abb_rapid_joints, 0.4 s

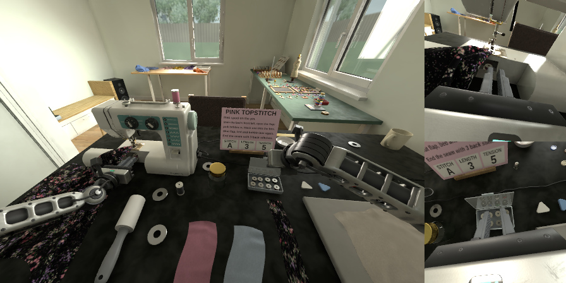R joints 55 44 -59 114 -142 84 57, 523 -181 120, 61 1 -79, 2 -100 0, 22. L joints 34 69 -69 90 -63 -33 -39, 562 415 55, 99 0 -13, 0 -100 0, 12. Torso joints 337. Base. Head 6 34. Camera 128 9 478, 82 8 -57, 10 -99 0
T_ROB_R: MoveAbsJ [55.3,44.3,-58.6,114.1,-142.3,84.0,56.9], vmax, fine, tool0;
T_ROB_R: g_MoveTo 22.3;
T_ROB_L: MoveAbsJ [34.1,68.5,-69.4,89.7,-63.4,-32.8,-39.2], vmax, fine, tool0;
T_ROB_L: g_MoveTo 12.1;
Set_torso [336.7];
Set_base [0.0,0.0,0.0];
Set_head [5.7,34.4];

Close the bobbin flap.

T_ROB_R: MoveAbsJ [55.3,44.3,-58.6,114.0,-142.2,84.0,56.8], vmax, fine, tool0;
T_ROB_L: MoveAbsJ [49.1,73.7,-82.5,96.4,-17.1,-26.3,-75.2], vmax, fine, tool0;
Set_base [0.2,0.0,0.0];
Set_head [5.7,34.3];
